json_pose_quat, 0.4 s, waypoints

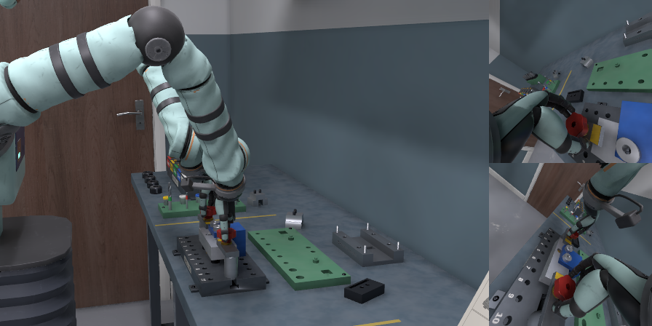R 484 -88 112, 0 0 -100, 34 94 0, 31, tips 12 10 104, 13 69 105, 5 37 62. L 483 89 113, 0 0 -100, -54 -84 0, 47, tips 13 -10 105, 20 -69 105, 5 -70 105. Base. Camera 204 -1237 500, 26 94 -20, 96 -27 -1
{"right": {"position": [0.484, -0.088, 0.112], "rotation": [0.002, 0.171, 0.985, 0.000], "gripper": 0.031, "thumb": [0.012, 0.010, 0.104], "index": [0.013, 0.069, 0.105], "middle": [0.005, 0.037, 0.062]}, "left": {"position": [0.483, 0.089, 0.113], "rotation": [0.000, -0.960, 0.280, -0.001], "gripper": 0.047, "thumb": [0.013, -0.010, 0.105], "index": [0.020, -0.069, 0.105], "middle": [0.005, -0.070, 0.105]}, "base": [0.000, 0.000, 0.000]}

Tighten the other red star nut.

{"right": {"position": [0.483, -0.089, 0.112], "gripper": 0.020, "thumb": [0.013, 0.017, 0.104], "index": [0.012, 0.061, 0.105], "middle": [0.005, 0.037, 0.061]}, "left": {"gripper": 0.034, "thumb": [0.013, -0.016, 0.105], "index": [0.020, -0.061, 0.105], "middle": [0.005, -0.062, 0.105]}}
